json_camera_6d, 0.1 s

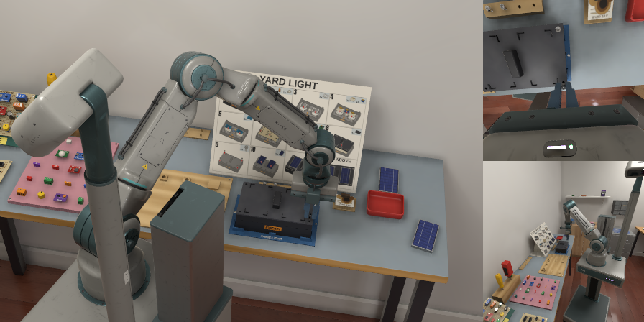R 177 133 1855, -3 73 68, 99 14 -10, 8. Base. Camera 1453, 3 -73 -69
{"arm": {"position": [0.177, 0.133, 1.855], "rotation": [0.167, -0.670, 0.724, 0.985, 0.137, -0.100], "gripper": 0.008}, "base": [0.000, 0.000, 0.000]}

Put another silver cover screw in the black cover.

{"arm": {"position": [0.177, 0.137, 1.859], "rotation": [0.167, -0.670, 0.723, 0.985, 0.137, -0.100], "gripper": 0.000}, "base": [0.000, 0.000, 0.000]}
